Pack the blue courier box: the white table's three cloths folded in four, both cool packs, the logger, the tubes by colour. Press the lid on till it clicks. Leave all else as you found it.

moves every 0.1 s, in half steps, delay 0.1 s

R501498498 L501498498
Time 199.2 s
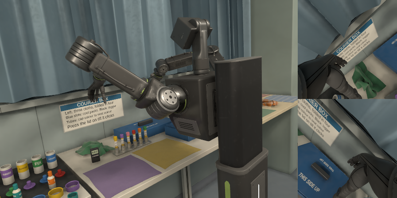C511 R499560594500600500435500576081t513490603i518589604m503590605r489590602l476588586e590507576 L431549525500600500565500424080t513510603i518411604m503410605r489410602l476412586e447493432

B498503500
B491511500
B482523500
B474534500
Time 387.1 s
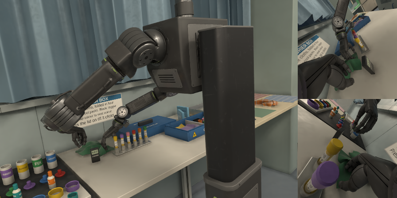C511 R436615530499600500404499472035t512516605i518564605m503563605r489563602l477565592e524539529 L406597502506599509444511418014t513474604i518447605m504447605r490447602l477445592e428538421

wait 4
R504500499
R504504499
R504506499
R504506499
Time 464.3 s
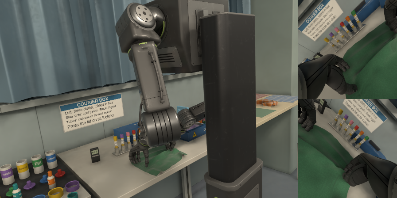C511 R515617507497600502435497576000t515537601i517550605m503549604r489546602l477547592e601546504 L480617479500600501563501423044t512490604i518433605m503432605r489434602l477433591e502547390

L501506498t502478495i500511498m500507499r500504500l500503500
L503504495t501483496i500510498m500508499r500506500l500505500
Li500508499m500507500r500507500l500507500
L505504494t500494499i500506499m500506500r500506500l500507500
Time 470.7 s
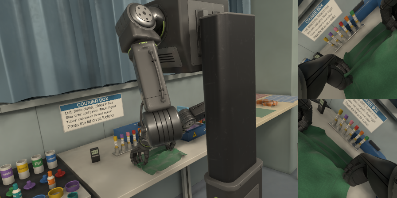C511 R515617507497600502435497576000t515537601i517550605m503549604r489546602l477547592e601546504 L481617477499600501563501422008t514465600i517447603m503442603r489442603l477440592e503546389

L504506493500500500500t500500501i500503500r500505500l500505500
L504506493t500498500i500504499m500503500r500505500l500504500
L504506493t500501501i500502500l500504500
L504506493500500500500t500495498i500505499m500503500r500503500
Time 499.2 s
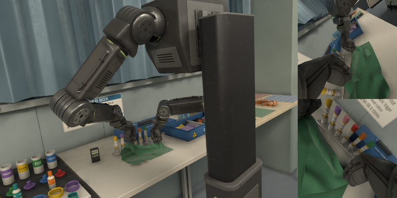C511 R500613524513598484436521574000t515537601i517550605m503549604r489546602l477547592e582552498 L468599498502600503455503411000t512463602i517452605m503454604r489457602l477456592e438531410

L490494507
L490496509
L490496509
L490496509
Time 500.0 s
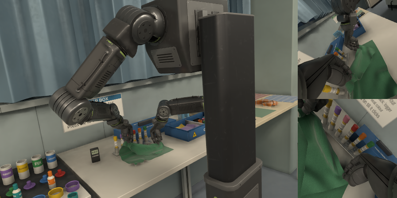C511 R500613524513598484436521574000t515537601i517550605m503549604r489546602l477547592e582552498 L464598501502600503455503411000t512463602i517452605m503454604r489457602l477456592e436530412

L492506509
L492508509
L494508508
L494510508
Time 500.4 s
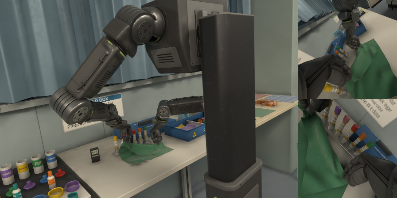C511 R500613524513598484436521574000t515537601i517550605m503549604r489546602l477547592e582552498 L462599503502600503455503411000t512463602i517452605m503454604r489457602l477456592e436531414

L495510506
L495510506
L495510506
hold
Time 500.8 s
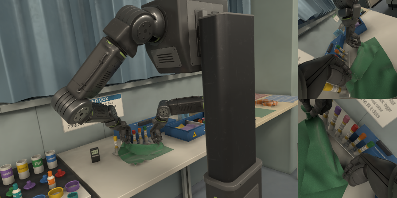C511 R500613524513598484436521574000t515537601i517550605m503549604r489546602l477547592e582552498 L461601504502600503455503411000t512463602i517452605m503454604r489457602l477456592e437531415

hold
hold
hold
L505500494
L509500489
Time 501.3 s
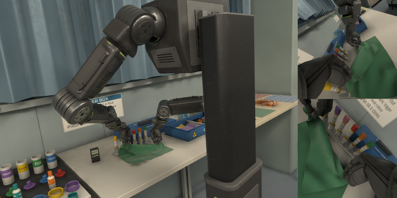C511 R500613524513598484436521574000t515537601i517550605m503549604r489546602l477547592e582552498 L461602504502600503455503411000t512463602i517452605m503454604r489457602l477456592e437531416

L514500479
L518500471502500499500
L522500464
L524502461
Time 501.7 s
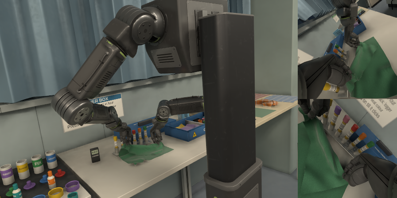C511 R500613524513598484436521574000t515537601i517550605m503549604r489546602l477547592e582552498 L463602501502600503455504411000t512463602i517452605m503454604r489457602l477456592e437531412

L526504461
L526506461
L526510461
L524516463
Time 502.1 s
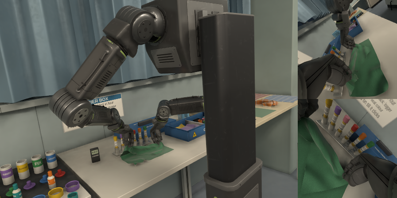C511 R500613524513598484436521574000t515537601i517550605m503549604r489546602l477547592e582552498 L467603495502600504455504411000t512463602i517452605m503454604r489457602l477456592e438531407

L524522463
L522524464
L521528466
L520530471
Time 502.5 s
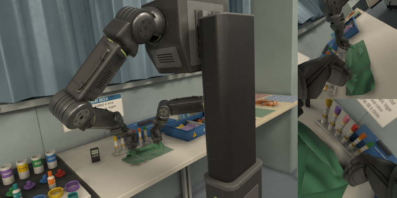C511 R500613524513598484436521574000t515537601i517550605m503549604r489546602l477547592e582552498 L470606490502600504455504411000t512463602i517452605m503454604r489457602l477456592e440532403

L518532476
L516532478
L513528481
L510522486
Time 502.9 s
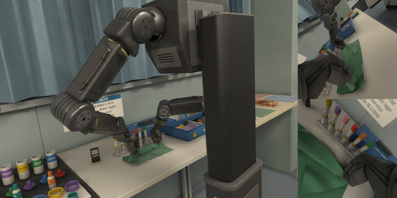C511 R500613524513598484436521574000t515537601i517550605m503549604r489546602l477547592e582552498 L472611486502600504454504411000t512463602i517452605m503454604r489457602l477456592e442533402

hold
hold
hold
L502500499
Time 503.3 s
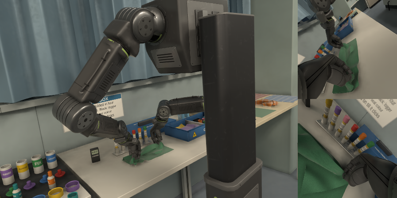C511 R500613524513598484436521574000t515537601i517550605m503549604r489546602l477547592e582552498 L473613485502600504454504411000t512463602i517452605m503454604r489457602l477456592e443534401

L502500499
hold
Lt502487494
Lt502489496i500509497m501503499
Lt502490496
Lt501494498i500507498m500502499r500499500l500499500
Lt500502500i499502499m500499500r500495500l500495500
L502498499499500502500t500509502i499497500m500495501r500493500l500492500
Lm500497501r500494500l499494500
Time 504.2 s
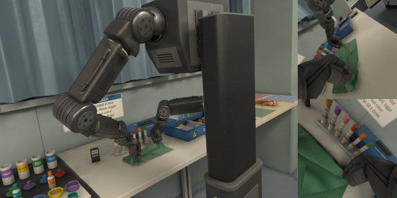C511 R500613524513598484436521574000t515537601i517550605m503549604r489546602l477547592e582552498 L473613485502600504454504411000t513464603i518453605m503453605r489454602l477453592e443534401

Lt500511501i500493500m500494500r500492500l500494500
L504494499t500504500i500498500m500498500r500497500l500497500
L502488499498496501500t500507500i500494500m500494500r500493500l500493500
L502480499498492501500t500502500i500498500m500498500r500498500l500497500
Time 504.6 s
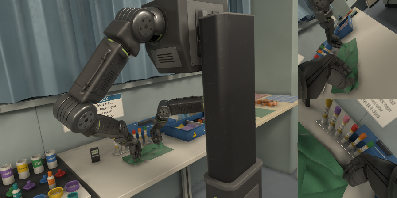C511 R500613524513598484436521574000t515537601i517550605m503549604r489546602l477547592e582552498 L473613485501600503454503411014t513474604i517448605m503448605r489447602l477446592e443534401

L502474499498488501500t500506500i500494500m500494500r500494500l500494500
L502470501498484501500t500502500i500498500m500498500r500498500l500498500
L501472502498480501500t500504500i500496500m500496500r500496500l500496500
L499476504498478501500t500502500
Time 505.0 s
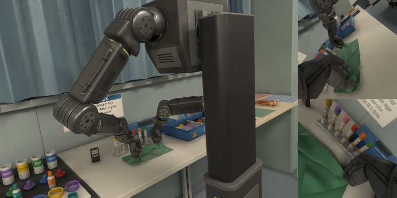C511 R500613524513598484436521574000t515537601i517550605m503549604r489546602l477547592e582552498 L473609485501600502460502408023t513479604i517443605m503443605r489442602l477440592e445535398

L496480507501472502500t500503500i500497500m500497500r500497500l500497500
L493484511501468502500m500498500
L490484514501462502500t500502500
L487486519500458500500i500499500m500499500r500499500l500499500
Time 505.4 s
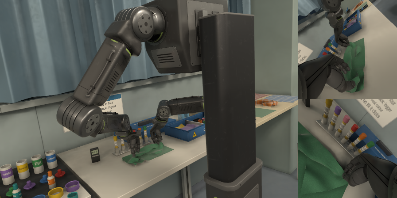C511 R500613524513598484436521574000t515537601i517550605m503549604r489546602l477547592e582552498 L473606486500600502474501403029t513482604i517439605m503439605r489439602l477437592e450537396

L485488519500456500500
L484490522500454500500
L484490522501452502500
L482492522501452502500
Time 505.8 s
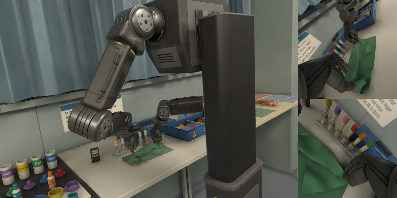C511 R500613524513598484436521574000t515537601i517550605m503549604r489546602l477547592e582552498 L470604489500600501498501400031t512482604i517439605m503439605r489438602l477437592e458542395

L484496522501452502500
L486498521500454500500
L486502521500454500500e560526519
L484504522500454500500
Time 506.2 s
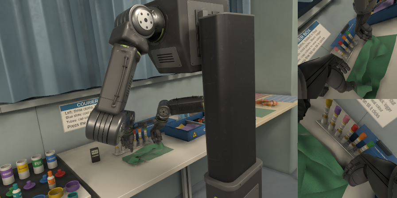C511 R500613524513598484436521574000t515537601i517550605m503549604r489546602l477547592e582552498 L467604493500600501523501403031t512482604i517439605m503439605r489438602l477437592e468547397

L484508522501454502500
L484510522501454502500
L486514521501456502500
L487516519501460502500
